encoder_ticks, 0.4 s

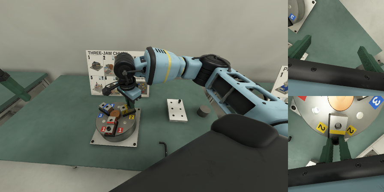R joints 113 30 -83 103 -93 95 -37, 488 -106 134, 0 0 -100, 94 33 0, 15. L joints 137 44 -87 93 106 -106 51, 514 252 303, -1 0 -100, 0 100 0, 110. Torso joints 400. Base. Head -26 46. Camera 189 -35 505, 63 -30 -72, -44 -90 0
3335,2384,1104,3217,995,3134,1631,15,3606,2551,1059,3104,3251,842,2631,110,400,0,0,2048,1754,2570

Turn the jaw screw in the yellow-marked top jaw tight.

3325,2385,1117,3219,987,3144,2099,0,3606,2551,1059,3104,3251,842,2631,110,400,0,0,2048,1755,2570
